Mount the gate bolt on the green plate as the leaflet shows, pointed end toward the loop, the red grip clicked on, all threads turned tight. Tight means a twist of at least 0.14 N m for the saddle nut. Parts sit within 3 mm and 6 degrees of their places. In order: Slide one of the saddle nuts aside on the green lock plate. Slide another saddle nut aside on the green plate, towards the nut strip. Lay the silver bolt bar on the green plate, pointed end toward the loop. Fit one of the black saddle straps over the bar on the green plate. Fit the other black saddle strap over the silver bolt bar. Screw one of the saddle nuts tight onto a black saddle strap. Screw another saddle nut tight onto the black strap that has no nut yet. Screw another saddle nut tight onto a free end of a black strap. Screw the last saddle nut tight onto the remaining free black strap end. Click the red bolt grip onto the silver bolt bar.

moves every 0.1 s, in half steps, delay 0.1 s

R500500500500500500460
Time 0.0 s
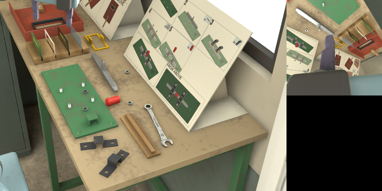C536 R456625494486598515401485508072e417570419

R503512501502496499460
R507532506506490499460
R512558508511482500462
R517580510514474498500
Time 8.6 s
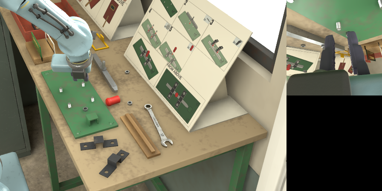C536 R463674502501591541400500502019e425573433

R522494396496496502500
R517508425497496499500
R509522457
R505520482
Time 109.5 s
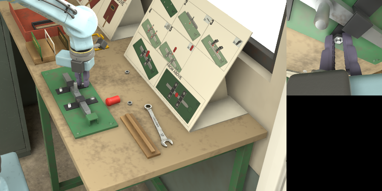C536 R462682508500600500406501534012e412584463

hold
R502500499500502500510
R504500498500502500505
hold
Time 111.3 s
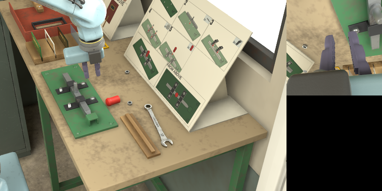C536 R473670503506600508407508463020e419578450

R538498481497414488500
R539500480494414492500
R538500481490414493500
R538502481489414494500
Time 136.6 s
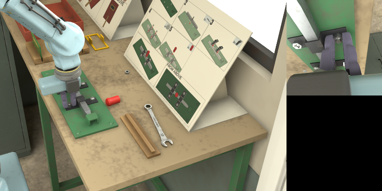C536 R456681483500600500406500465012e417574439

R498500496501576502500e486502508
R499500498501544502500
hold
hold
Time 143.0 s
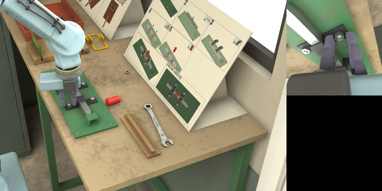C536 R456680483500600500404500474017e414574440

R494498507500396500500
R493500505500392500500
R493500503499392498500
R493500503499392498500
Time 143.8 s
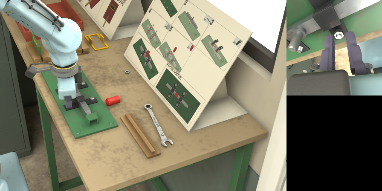C536 R454680484500600500530500405017e419573436

R494500496500398500500
R495500493500398500500
R497500493499398498500
R497500493499400498500
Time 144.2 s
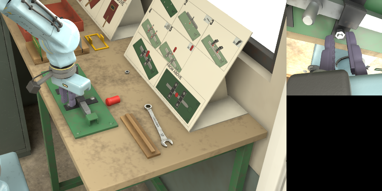C536 R452680483500600500589500454017e420573434

R499500494500400500500
R502500495500400500500
R504500494500402500500
R504500494499404498500
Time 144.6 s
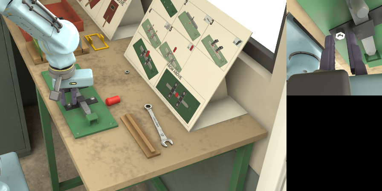C536 R452680482499600500596501528017e421572432

R504506494501410497500e499500503
R503512497500418500500
R502512499500446500500
R504506498500480500483
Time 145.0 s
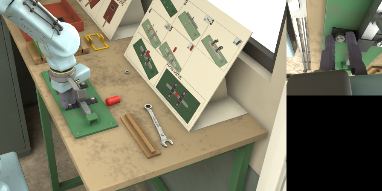C536 R453681481500600500561500579017e422572433

R502500499
R502500504500502500500
R498500501500528500500
R497500503501562502500
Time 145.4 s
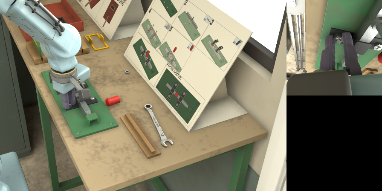C536 R454682481500600500560500580012e422573433

R497500503501584502500
R497500503500594500500
R498500505500598500500
R500500504501600502500
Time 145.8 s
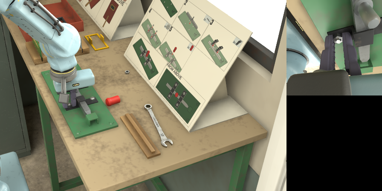C536 R453682482500600500596500528012e421573434

R500500504501602502500
R502500504501604502500
R502500504499602503500
R503500503499606503500
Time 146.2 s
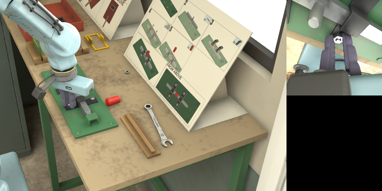C536 R453682483500600501588500453012e420573435

R503500503500606500500e488504512
R505500502500608500500
R504500500501608502500
R506500499501606502500
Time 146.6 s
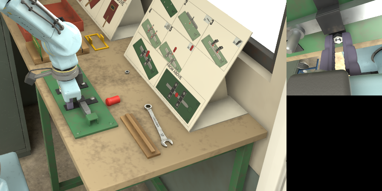C536 R454682484500600500528500404012e418573438

R505500498501608502500
R505500498501608502500
R505500496501608502500
R505500496501608502500e482504514
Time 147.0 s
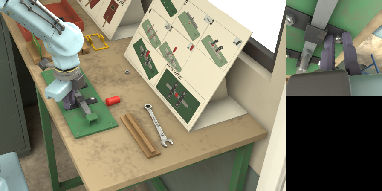C536 R455682484500600500450500413012e417574439

R502500495501610502500
R502500495501610502500
R502500495501600502500
R500500496501586502500
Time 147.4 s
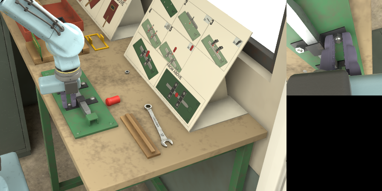C536 R456682483500600500403500477012e413575442

R498500496500552500500
R499500498500518500500
hold
hold
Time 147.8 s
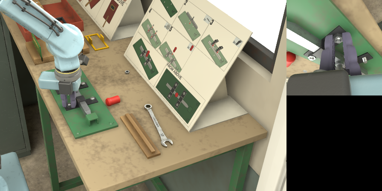C536 R456682483500600500400500509012e411575444

R502500499500502500510
R504500498500502500505
hold
hold
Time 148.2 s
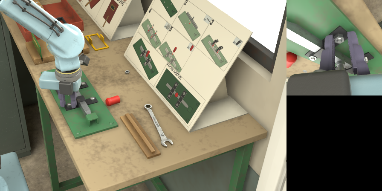C536 R457682482500600500400500510017e411575444

hold
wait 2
R500474500500498500500
R502448504502496499500
R510436513507486495500
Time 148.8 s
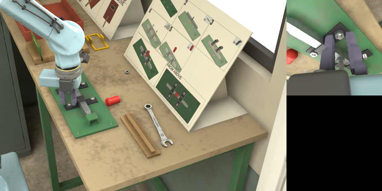C536 R457678483500600501400500509017e411574442

R522438530511472491503
R536452547516454482500
R548470564521440473500
R555484576520430467500
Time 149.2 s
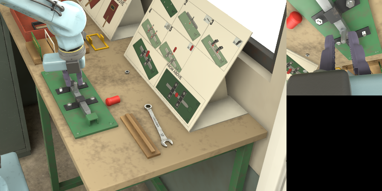C536 R463666491508599512402510483020e413572432

R559490579517426464500
R559494579506424469500
R557498575493426475500
R554502573483426481500
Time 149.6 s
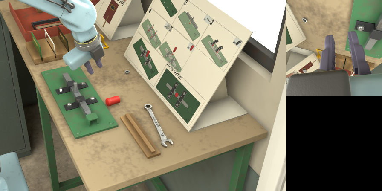C536 R475664508519594528430533436020e416574441

R554506573472424491500
R553510571464424498500
R549514566463428505500
R541522554467436510500
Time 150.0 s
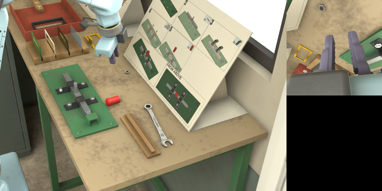C536 R486666524510598516479518404020e426583459

R534540542474450511500
R522552530484466509500
R509552516493482505500
R504540505498494501500
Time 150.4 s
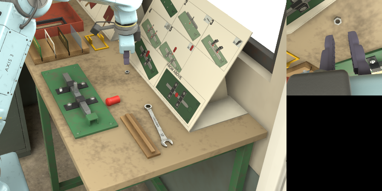C536 R492675532500600501511501401020e439596474

R500520500
R500506500500500500500
hold
hold
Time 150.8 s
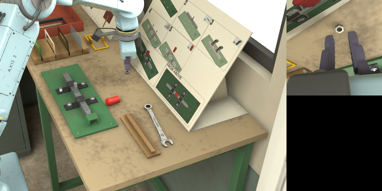C536 R492679532500600500512500401020e440599476

R500514500500504500500
R500528500500508500500
R500532500e496510515
R499524498e494508511
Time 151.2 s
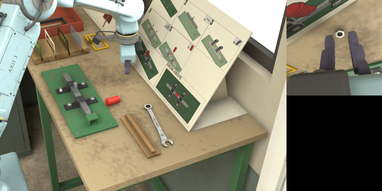C536 R492683532500600500509500400020e440600477

R499514498e498504505
Re500502500
hold
R500502500500502500480
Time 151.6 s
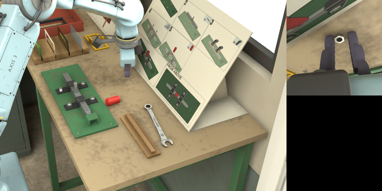C536 R492685532500600500509500400020e440601479

hold
hold
hold
hold
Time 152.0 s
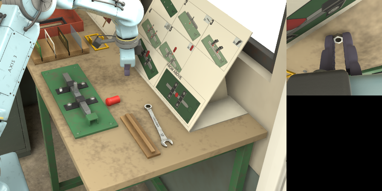C536 R492685532500600500508500400012e440601479

hold
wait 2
R497482499501494497500
R492464497503486497500
R480462489508470494500
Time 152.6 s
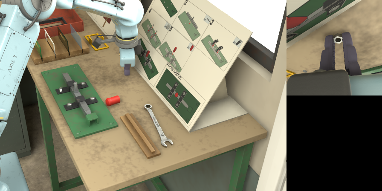C536 R492684532500600500510500400012e439600478

R470474481515450489500
R458482475518434481500
R452484471517422475500
R449488468514418472500
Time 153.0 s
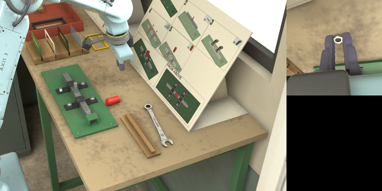C536 R486678528507599512544508410012e435590467

R446488467511418471500
R444490468504418470500
R443490464498416470500
R442494462489416474500
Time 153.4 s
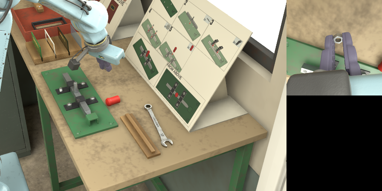C536 R474675520515595527589499454012e430580451

R444494461481416478500
R444496461476416484500
R443500460469416490500
R443500460467418495500
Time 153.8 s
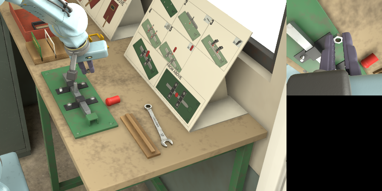C536 R462674512513596526597482518012e426575440

R441500460467418499500
R448500462471424504500
R455506467475432507500
R468516477484452507500
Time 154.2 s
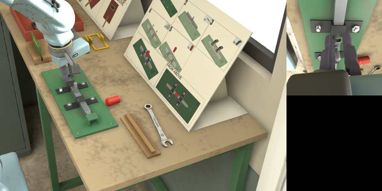C536 R450674503505600508568491573012e425574437

R481522487491474504500
R493516494496488502500
hold
hold
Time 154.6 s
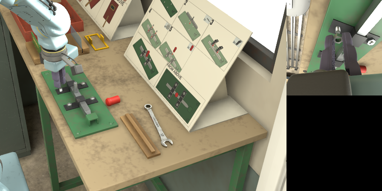C536 R445677499500600500547500588012e426575438

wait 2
R500502500
R500508500
R500512500
R500512500
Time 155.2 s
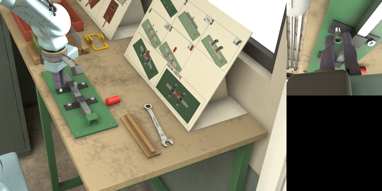C536 R445678499500600500548500588012e426575439

R500510500
R500512500
R500510500
R500506500
